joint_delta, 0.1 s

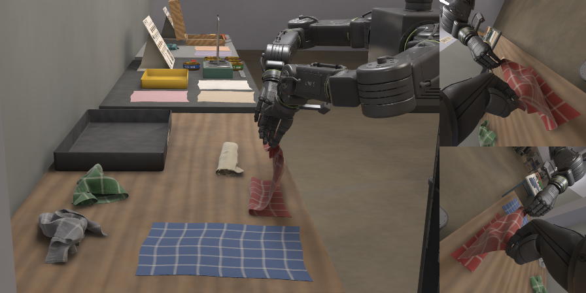R joints 83 60 -97 132 78 -43 -22, 397 -97 170, 26 0 -97, 0 100 0, 0, tips 14 37 102, 18 48 105, 3 47 105, -11 43 102, -23 45 92. L joints 81 58 -93 131 75 -45 -20, 400 89 171, 27 0 -96, 0 100 0, 0, tips 12 -39 102, 17 -48 105, 3 -45 103, -11 -43 102, -23 -45 92. Torso joints 810. Base. Camera 589 1518 570, -4 -96 -27, -100 3 1

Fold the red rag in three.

R497500498500499501501500t500511495i500491497m500496498r500500500l500500500 L497500498500499501500500t502489495i500511496m500500500r500500500
